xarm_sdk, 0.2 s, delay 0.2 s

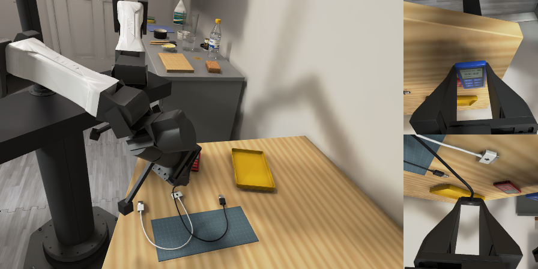R 593 -21 77, 14 75 -65, -98 17 -2, 25. L 427 38 40, 27 43 -86, -83 56 2, 39. Camera 873 -416 526, -44 72 -54, 80 59 13
right.set_servo_cartesian([593.4, -20.7, 76.9, -178.2, 49.5, -98.6])
right.set_gripper_position(281)
left.set_servo_cartesian([426.7, 38.2, 39.6, 178.7, 30.6, -124.9])
left.set_gripper_position(439)

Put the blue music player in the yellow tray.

right.set_servo_cartesian([593.4, -20.6, 76.9, -178.2, 49.4, -98.6])
right.set_gripper_position(167)
left.set_servo_cartesian([433.9, 52.4, 50.5, 177.2, 32.3, -140.8])
left.set_gripper_position(326)
